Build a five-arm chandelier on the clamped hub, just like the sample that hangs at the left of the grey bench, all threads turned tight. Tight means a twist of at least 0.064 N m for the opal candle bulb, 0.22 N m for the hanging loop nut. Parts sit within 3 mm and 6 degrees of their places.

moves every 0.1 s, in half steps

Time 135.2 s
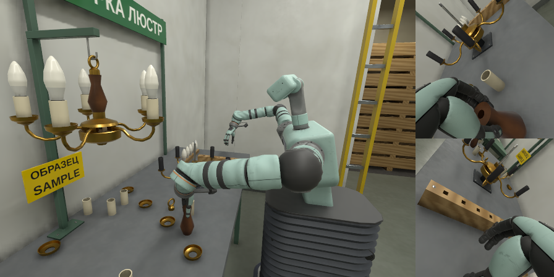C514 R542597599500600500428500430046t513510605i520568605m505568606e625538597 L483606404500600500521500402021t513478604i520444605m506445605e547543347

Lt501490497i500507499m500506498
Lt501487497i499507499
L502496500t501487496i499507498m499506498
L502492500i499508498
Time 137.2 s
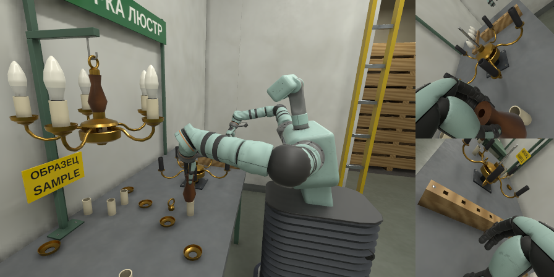C514 R542597599500600500428500430046t513510605i520568605m505568606e625538597 L484581422501600500521500402018t513476604i520445605m505447605e543542350

L510422575502500500500
L510424577
L510426577e450490543
L510430579502500498500
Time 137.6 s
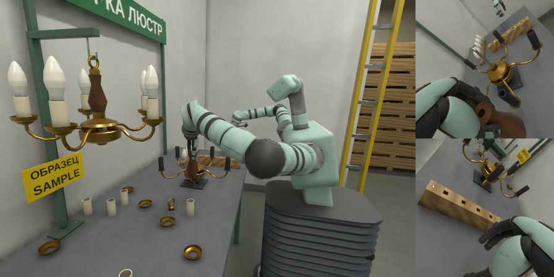C514 R542597599500600500428501430046t513510605i520568605m505568606e625538597 L486565439501600501521500402018t513476604i520445605m505447605e532541358

L509432584
L505436586504500500500i498509497
L503440588
L499444589
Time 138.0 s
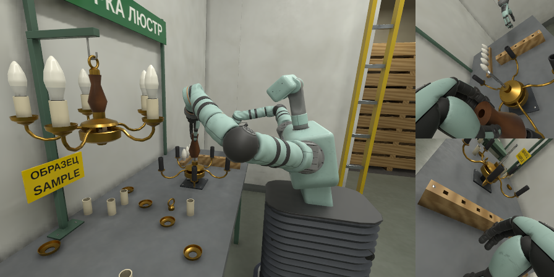C514 R542597599500600500428501430046t513510605i520568605m505568606e625538597 L487552459502600502521501402018t513477604i520446605m505447605e521537373

L497448591
L496456595502500500500
L494464599
L492476599504498502500
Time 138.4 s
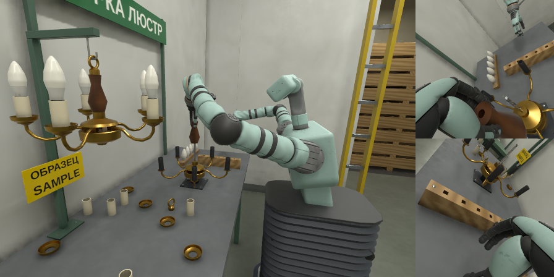C514 R542597600500600500428500430046t513510605i520568605m505568606e626538597 L485543481503600502521501402018t513477604i520446605m505447605e513531393

L494486597e487486588
L499496585
L503506568502500502500
L503508544
